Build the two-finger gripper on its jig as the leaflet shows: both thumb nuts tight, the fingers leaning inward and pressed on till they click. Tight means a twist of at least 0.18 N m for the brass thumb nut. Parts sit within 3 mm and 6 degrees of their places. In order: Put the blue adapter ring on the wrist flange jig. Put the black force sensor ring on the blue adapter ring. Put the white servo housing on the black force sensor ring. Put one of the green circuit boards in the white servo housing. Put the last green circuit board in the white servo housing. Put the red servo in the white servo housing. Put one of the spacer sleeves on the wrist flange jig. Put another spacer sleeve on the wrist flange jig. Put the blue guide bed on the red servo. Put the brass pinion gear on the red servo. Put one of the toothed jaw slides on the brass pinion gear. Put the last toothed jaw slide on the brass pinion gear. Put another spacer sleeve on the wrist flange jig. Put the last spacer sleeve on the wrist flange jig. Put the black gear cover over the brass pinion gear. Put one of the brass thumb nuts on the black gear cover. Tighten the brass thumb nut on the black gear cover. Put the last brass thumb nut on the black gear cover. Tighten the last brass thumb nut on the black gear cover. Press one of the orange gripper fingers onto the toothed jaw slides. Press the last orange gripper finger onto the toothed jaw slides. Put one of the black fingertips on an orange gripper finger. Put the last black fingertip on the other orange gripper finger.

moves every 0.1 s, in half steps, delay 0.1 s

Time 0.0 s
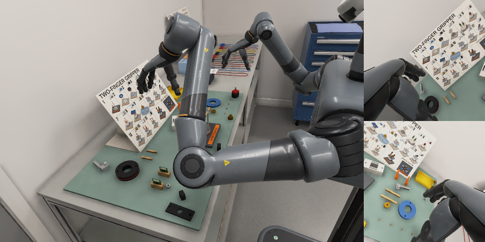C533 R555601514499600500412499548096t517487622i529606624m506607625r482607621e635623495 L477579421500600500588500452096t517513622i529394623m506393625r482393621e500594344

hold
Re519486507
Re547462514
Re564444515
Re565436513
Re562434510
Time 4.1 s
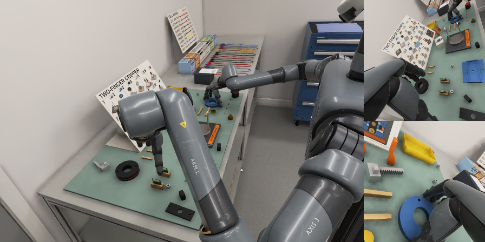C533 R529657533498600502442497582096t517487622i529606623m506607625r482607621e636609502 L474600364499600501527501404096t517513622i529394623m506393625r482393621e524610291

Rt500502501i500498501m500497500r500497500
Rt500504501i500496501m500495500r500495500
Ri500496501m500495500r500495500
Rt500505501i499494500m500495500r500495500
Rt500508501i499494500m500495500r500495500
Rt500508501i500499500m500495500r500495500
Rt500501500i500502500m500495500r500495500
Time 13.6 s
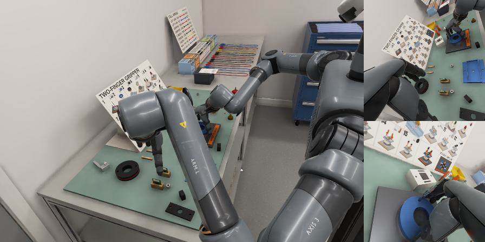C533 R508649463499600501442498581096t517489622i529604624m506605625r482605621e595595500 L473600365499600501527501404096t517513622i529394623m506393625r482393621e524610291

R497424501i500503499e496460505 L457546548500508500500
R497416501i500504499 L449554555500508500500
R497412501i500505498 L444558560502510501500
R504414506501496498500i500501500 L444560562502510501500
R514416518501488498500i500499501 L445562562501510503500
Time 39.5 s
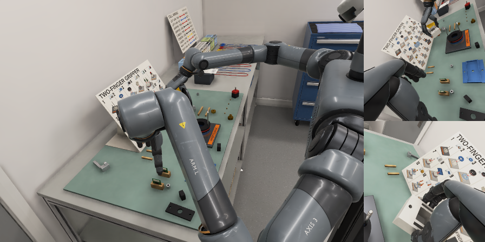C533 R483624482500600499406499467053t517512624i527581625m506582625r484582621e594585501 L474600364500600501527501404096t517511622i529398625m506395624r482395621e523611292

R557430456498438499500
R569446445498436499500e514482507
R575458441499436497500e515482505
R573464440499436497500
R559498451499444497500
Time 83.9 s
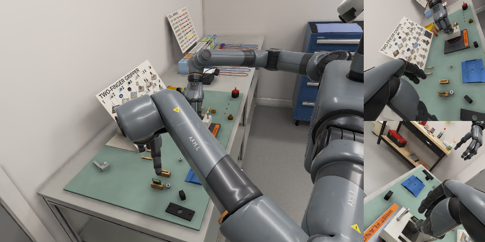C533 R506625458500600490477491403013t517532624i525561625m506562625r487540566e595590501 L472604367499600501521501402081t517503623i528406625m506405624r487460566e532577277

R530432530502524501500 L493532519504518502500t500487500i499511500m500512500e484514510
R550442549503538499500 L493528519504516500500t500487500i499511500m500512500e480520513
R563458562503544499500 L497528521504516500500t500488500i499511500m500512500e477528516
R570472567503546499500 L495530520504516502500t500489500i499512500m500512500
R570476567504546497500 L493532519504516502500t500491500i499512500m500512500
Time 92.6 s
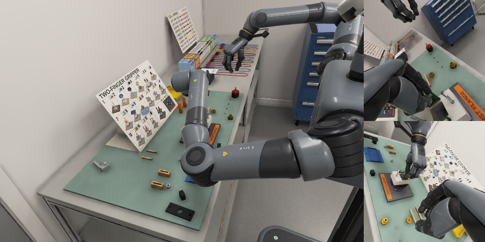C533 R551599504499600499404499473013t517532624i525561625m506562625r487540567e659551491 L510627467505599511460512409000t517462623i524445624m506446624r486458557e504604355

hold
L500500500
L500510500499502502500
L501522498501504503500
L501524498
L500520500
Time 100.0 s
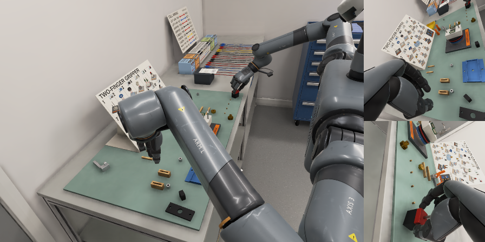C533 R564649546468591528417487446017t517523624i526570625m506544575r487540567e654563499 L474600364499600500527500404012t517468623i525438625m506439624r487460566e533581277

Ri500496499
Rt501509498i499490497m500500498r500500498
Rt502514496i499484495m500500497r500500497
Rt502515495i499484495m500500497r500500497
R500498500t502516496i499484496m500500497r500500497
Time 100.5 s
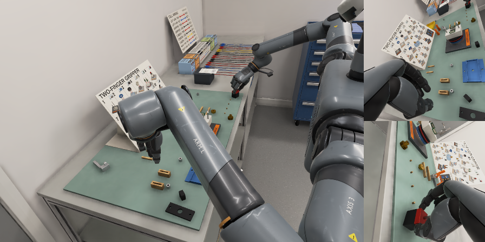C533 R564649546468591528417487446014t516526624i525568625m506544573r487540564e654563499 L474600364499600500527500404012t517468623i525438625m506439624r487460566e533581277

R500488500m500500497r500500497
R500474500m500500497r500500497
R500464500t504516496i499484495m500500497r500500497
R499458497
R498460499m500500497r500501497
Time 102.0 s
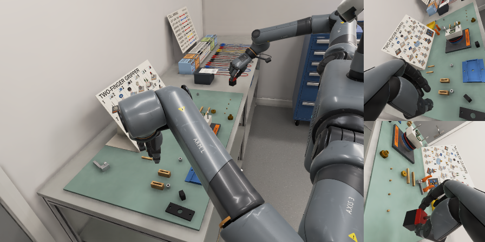C533 R558627546468591527417487446014t516526623i525567625m506545564r487542557e657558496 L474600364499600500527500404012t517468623i525438625m506439624r487460566e533581277

R443436448
R445448431
R446456423
R448462419
R449466417500502500500
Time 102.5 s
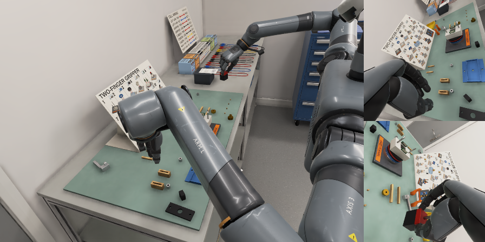C533 R544612529469591527417487446014t516526623i525567625m506545564r487542557e657556495 L474600364499600500527500404012t517468623i525438625m506439624r487460566e533581277

R451470414500510500500
R451472414499518502500
R453476417501528503500
R457478419501536503500t505516496r500501500
R456480416501540503500
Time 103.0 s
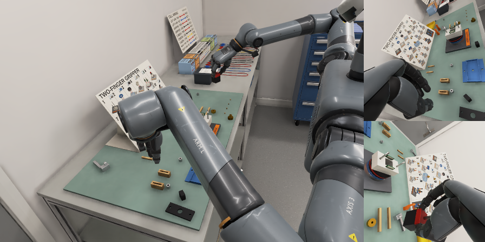C533 R531605506474591533409488461014t516526623i525567625m506545564r487542557e654557497 L474600364499600500527500404012t517468623i525438625m506439624r487460566e533581277

R452480415501544503500e430544539
R447482412500548504500e397552543
R446486409500550504500
R448496410501548503500
R448508410502548501500
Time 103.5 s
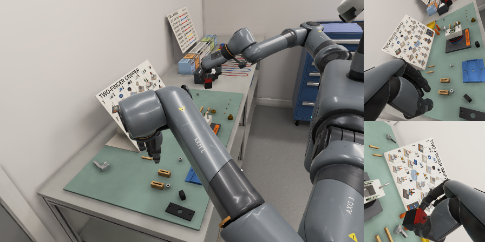C533 R517601480490591541401486507014t517525624i525567625m506545564r486543557e622573507 L474600364499600500527500404012t517468623i525438625m506439624r487460566e533581277

R451526412502548501500
R458548422502548501500
R469564440502544501500e382530454
R482570464503538499500e420524459
R492562485501528498500e455508474
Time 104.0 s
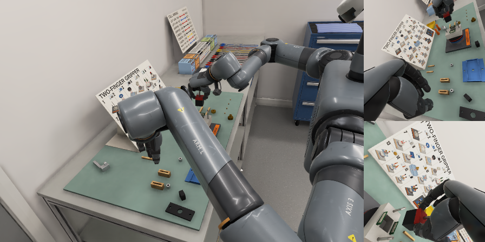C533 R508612462506590543411485544014t517525624i525567625m506545564r486543557e590582499 L474600364499600500527500404012t517468623i525438625m506439624r487460566e533582277

R497550496500514500500e481500489
R500530500e496500498
R502512501
R500500500500500500500
hold
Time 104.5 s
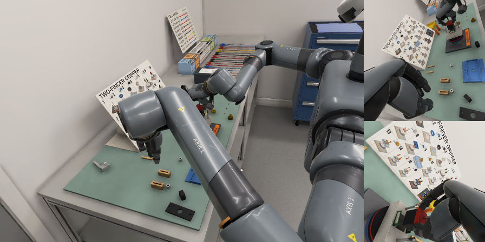C533 R507621461511590542416485552014t517525624i525567625m506545564r486543557e584583496 L474600364499600500527500404012t517468623i525438625m506439624r487460566e533582277

Rt502516496
R502500501498498499500
R501502503499496497500
R501504503499496497500
R501506503499496497500
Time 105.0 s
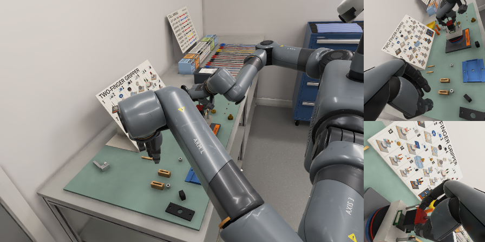C533 R507622461511590542415486551014t516525623i525567625m506545564r486543557e585583496 L474600364499600500527500404012t517468623i525438625m506439624r487460566e533582277

R501508503499496497500
R500512500
R500510500
hold
hold
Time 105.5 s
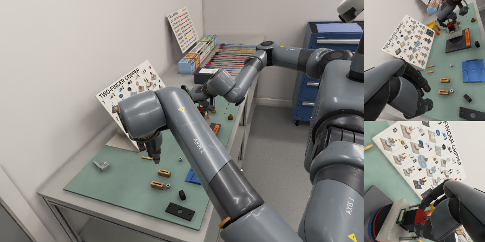C533 R507624461511590542414488549014t516525623i525567625m506545564r486543557e585584496 L474600364499600500527500404012t517468623i525438625m506439624r487460566e533582277

R500500500
R500514500502502501500
R501528498502504501500
R501532498502504501500
R500530500502502501500
R500524500502502501500
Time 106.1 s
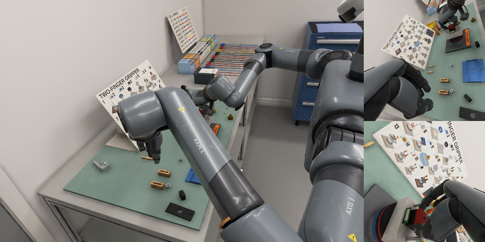C533 R507629461512590543415487551014t516525623i525567625m506545564r486543557e585586496 L474600364499600500527500404012t517468623i525438625m506439624r487460566e533582277

R500516500
R500508500
hold
R502502501
hold
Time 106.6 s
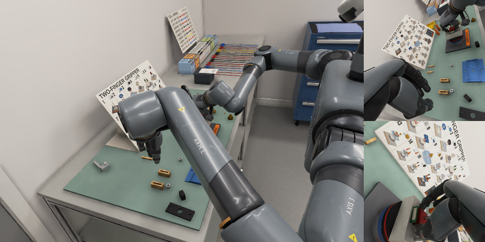C533 R507633461512589543416486552014t516526623i525567625m506545564r486543557e584588495 L474600364499600500527500404012t517468623i525438625m506439624r487460566e533582277

Rt504512498i499488497
Rt501504499i499496499
Rt500499500i500501500
Rt500498500i500501500
Rt500498500i500501500
R500502500t500497500i500501500
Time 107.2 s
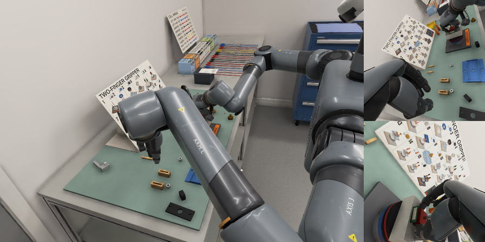C533 R507633461512589543415486552016t515525623i526570625m506545564r486543557e584588495 L474600364499600500527500404012t517468623i525438625m506439624r487460566e533582277

Rt500495500i500503499
Rt501494500
Rt501494501i500502500
Rt501495501
R502498501t502494501
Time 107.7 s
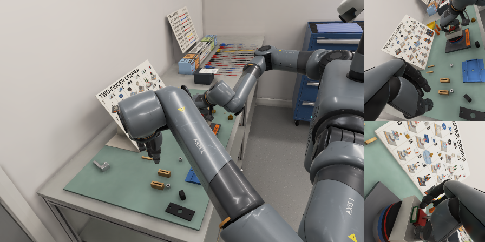C533 R507633461512589543416486552020t515522623i526572625m506545564r486543557e584588495 L474600364499600500527500404012t517468623i525438625m506439624r487460566e533582277

R502486501
R501470498e501482503
R500456500t499496500e499474502
R502450501
R502458501t498498500
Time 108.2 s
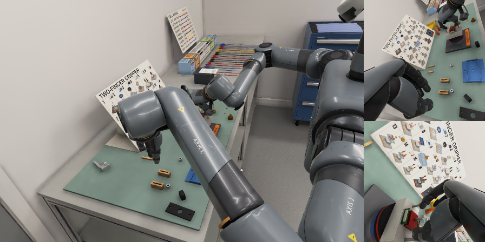C533 R507626461512589543416486552024t518518624i526573625m506545564r486543557e584585495 L474600364499600500527500404012t517468623i525438625m506439624r487460566e533581277

R500470500
R500482500t498500500m500500501r500500501
R500494500t500503500m500499505r500499505
Rm500498507r500499505
Rm500499507r500499505
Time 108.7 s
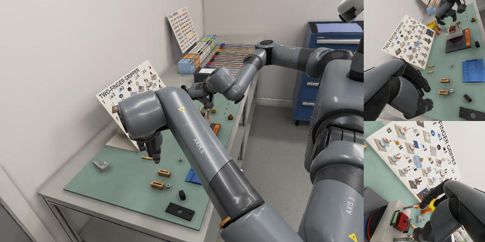C533 R507620461512589543415486552024t516518624i526573625m506544567r487542560e584582495 L474600364499600500527500404012t517468623i525438625m506439624r487460566e533581277

Rt501501500m500501505r500499504
Rt501497501i501505501r500499504
Rt500487501i501515502
Rt500476500i502525500m500500501
Rt500473498i502524498m500499502
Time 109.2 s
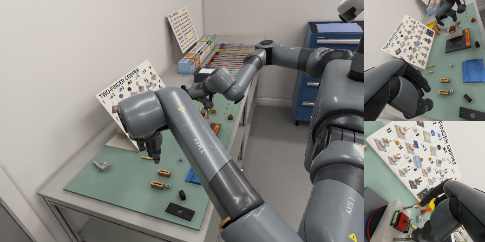C533 R507620461512589543415486552037t516511625i527584627m506545573r487541566e584582496 L474600364499600500527500404012t517468623i525438625m506439624r487460566e533581277

Rt501481497i502516497r500499501
hold
hold
hold
R494508486497494501500t500502501i500497501
R484518472492486503500t499508502i499492501
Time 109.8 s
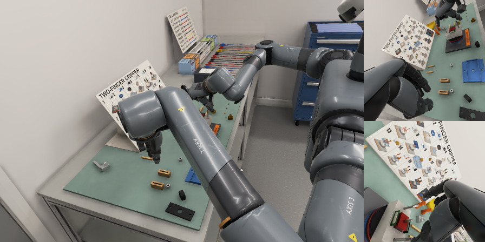C533 R507620461512589543415486552070t517487622i529605624m506543575r487540567e584582495 L474600364499600500527500404012t517468623i525438625m506439624r487460566e533581277

R479524465489482504500t500512502i499488501
R479524465488480506500t500513501i499488499
R479524465487478505500i499490493
R480526464488478503500i499489487e504512502
R479524465488480503500i500489486e502508501
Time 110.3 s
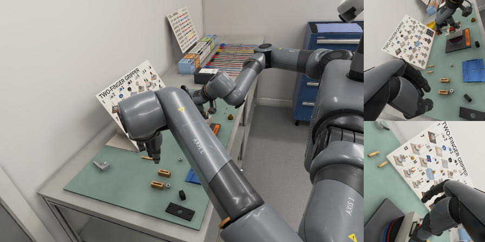C533 R502626452502593536408488538047t517502625i527587623m506543575r487540567e583586495 L474600364499600500527500404012t517468623i525438625m506439624r487460566e533581276

R479524465486480502500t499501496i499490491
R479524465486478502500t500506491i499490496
R479524465488478503500t500511484
R479524465488480503500t500510487i499495500
R479526465487480500500t500509492i499496500
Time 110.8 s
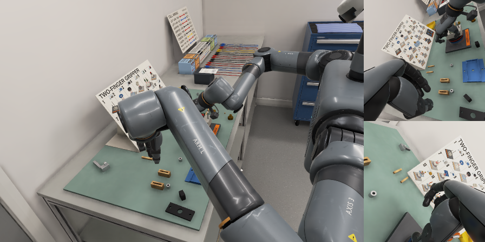C533 R495633442495597524403490520029t517511615i526570609m506543575r487540567e583590494 L474600364499600500527500404012t517468623i525438625m506439624r487460566e533582277

R479526465487478500500t500510498
R478524467487478500500t500505499
R478524467486480498500t500503500
R479524465486480498500t500502500
R477526465487478498500t500503500e491508491
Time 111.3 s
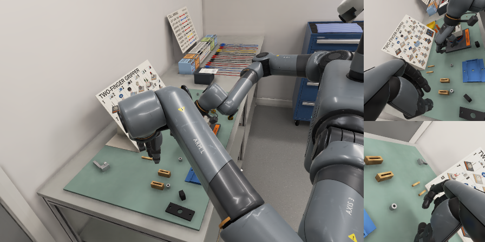C533 R489641431493599509400493500015t517523608i526566609m506543575r487540567e581596491 L474600364499600500527500404012t517468623i525438625m506439624r487460566e533582277

R476526466487478498500t500501500i500498500m500500499
R480522468487482498500t501503499i500496499m500500498r500501498
R484518472492488498500t500501500i500499500m500501500r500501500
R490510484496494500500t500501500i500502500m500500501
Rr500500501
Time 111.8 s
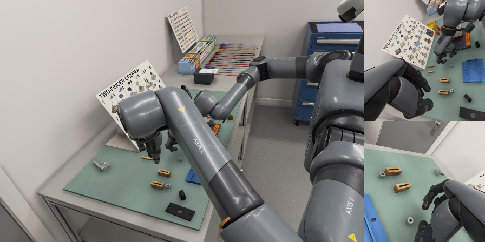C533 R483647422495600499401495484011t518526607i526564608m506544574r487541566e578598488 L474600364499600500527500404012t517468623i525438625m506439624r487460566e533582277

R500500500
R502500501500500500500
R500504500
R499518502
R501532503
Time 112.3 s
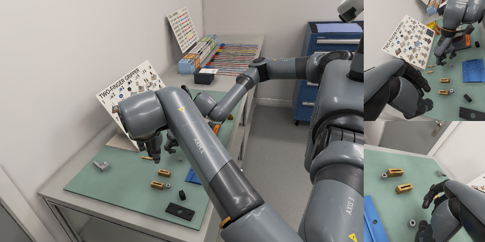C533 R483648422494600498401494484012t517526608i526566609m506544575r487541567e578598488 L474600364499600500527500404012t517468623i525438625m506439624r487460566e533582277

R501540503
R501542503
R502538501
R501530498
R500518500
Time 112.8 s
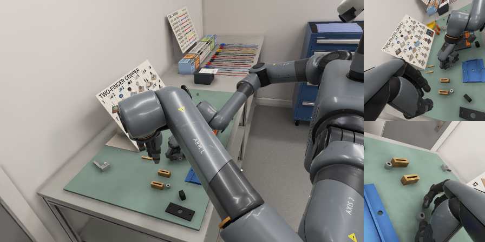C533 R483659422494600498401494484012t517526608i526566609m506544575r487541567e579605486 L474600364499600500527500404012t517468623i525438625m506439624r487460566e533582277

hold
hold
Rt500503500i500498500
Rt500505500i500495500
hold
Ri500495500
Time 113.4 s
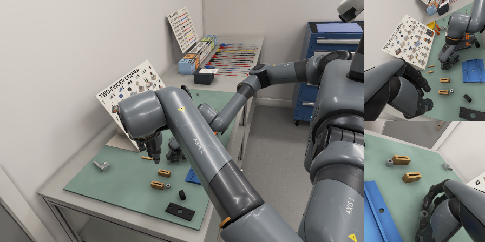C533 R483660422494600498401494484007t517530608i525563609m506544575r487541567e579605486 L474600364499600500527500404012t517468623i525438625m506439624r487460566e533582277

Ri500495500
Rt500501500i500495500
Rt500502500i500495500
Rt500499500i500499500
Rt500502498i500498498m500500498r500500499
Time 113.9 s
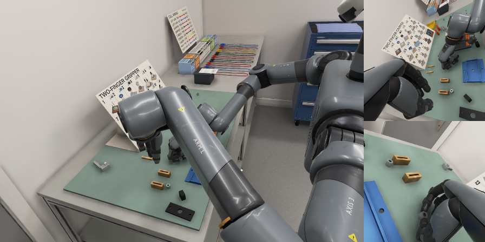C533 R483660422494600498401494484002t517532608i525557609m506544575r487541567e579605486 L474600364499600500527500404012t517468623i525438625m506439624r487460566e533582277

Rt501505497i500496497m500500497r500500497
Rm500500497
Rt501506498i500495498m500500497r500500497
Rm500500497r500500497
Rm500500497r500500497
R500498500i500494497m500500497r500500497
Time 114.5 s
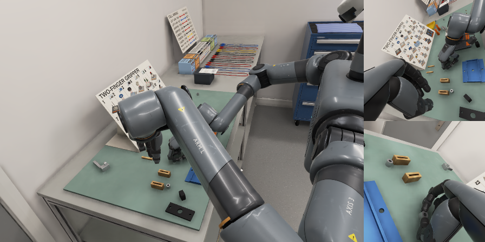C533 R483660422494600498401494484001t517532607i525557608m506544571r487541563e579605486 L474600364499600500527500404012t517468623i525438625m506439624r487460566e533582277

R500496500t501506498m500500497r500500497
R500494500
R500492500m500500497r500501498
R500490500
R500488500e498486504
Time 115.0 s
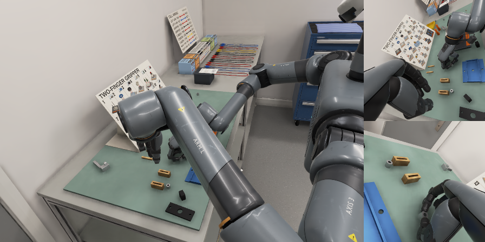C533 R483659422494600498401494484001t517532607i525557608m506544566r487541558e579604486 L474600364499600500527500404012t517468623i525438625m506439624r487460566e533582277

R500484500m500501498r500501499
R500476500
R500472500
R500472500
R502472501
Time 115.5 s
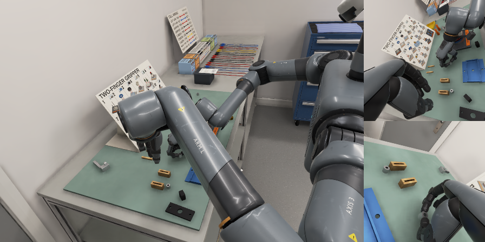C533 R483653422494600498401494484002t517532607i525557608m506545563r486543557e578600488 L474600364499600500527500404012t517468623i525438625m506439624r487460566e533581276

R502478501
R500486500
hold
R500498500
hold
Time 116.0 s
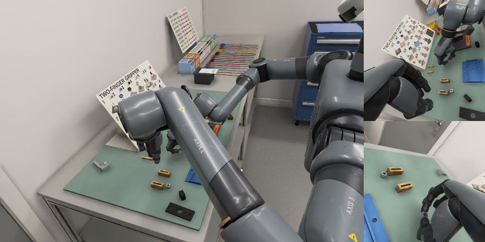C533 R483649422494600498401494484002t517532607i525557608m506545563r486543557e578599488 L474600364499600500527500404012t517468623i525438625m506439624r487460566e533581276

hold
R501476503500488500500
R503452508500476500500
R508436524501458498500
R514432545501444498500
R521436566500436500500
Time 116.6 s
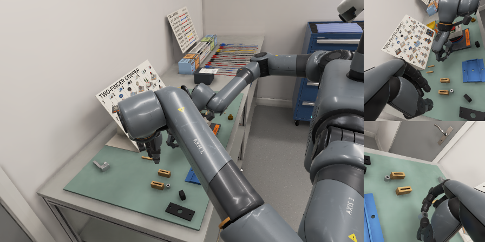C533 R485638426495600498408495461002t517532607i525556608m506545563r486543557e582588493 L474600364499600500527500404012t517468623i525438625m506439624r487460566e533581276

R528450580501434498500
R529456587499432497500
R529460587499432497500
R530462590499430497500
R531462588501432498500
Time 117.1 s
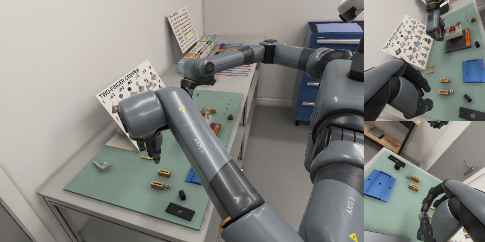C533 R491626445497600496443495418002t517532607i525556608m506545563r486543557e588582498 L474600364499600500527500404012t517468623i525438625m506439624r487460566e533581276

R529472578499438497500
R525484568499446497500
R517508544501466498500
R507526519
R502522505
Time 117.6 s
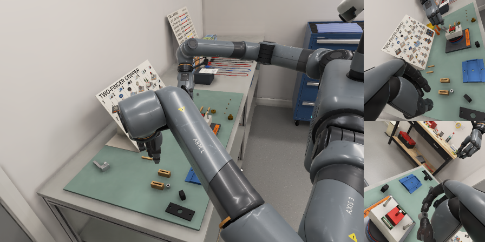C533 R498620464498600495490495401002t517532607i525556608m506545563r486543557e584583496 L474600364499600500527500404012t517468623i525438625m506439624r487460566e533581276

hold
R502502501
hold
hold
hold
R500506500498500499500
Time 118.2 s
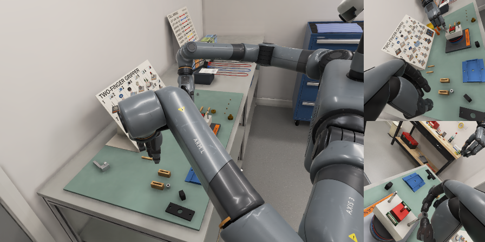C533 R498623465499600495491495401002t517532607i525556608m506545563r486543557e584584496 L474600364499600500527500404012t517468623i525438625m506439624r487460566e533581276

R500512500
R500514500
R500512500
hold
hold
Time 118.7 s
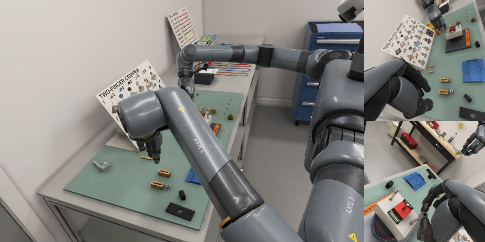C533 R498626465500600495491495401002t517532607i525556608m506545563r486543557e584586495 L474600364499600500527500404012t517468623i525438625m506439624r487460566e533581276

hold
R500512500
R500524500e500504500
R500530500
R499528502
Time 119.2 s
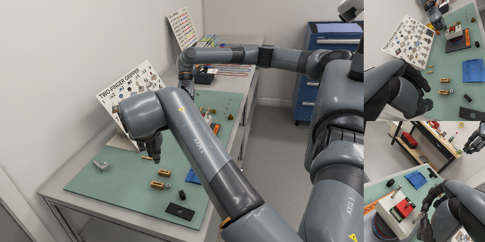C533 R498630465500600495491495401002t517532607i525556608m506545563r486543557e584587495 L474600364499600500527500404012t517468623i525438625m506439624r487460566e533582277

R500526500
R500522500
R500516500
R502512501
R502508501
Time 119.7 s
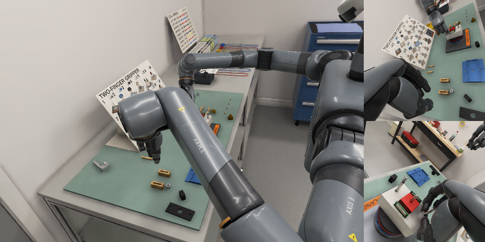C533 R498636465500600495491495401002t517532607i525556608m506545563r486543557e584589495 L474600364499600500527500404012t517468623i525438625m506439624r487460566e533581277

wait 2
Rt501503499i500497498
Rt501500500i500499500
Rt500499500i500501500
Rt500498500i500502500
Rt500498500i500503500
R500500500t500497500i500503500
Rt500496500i501506500m500499504r500499504
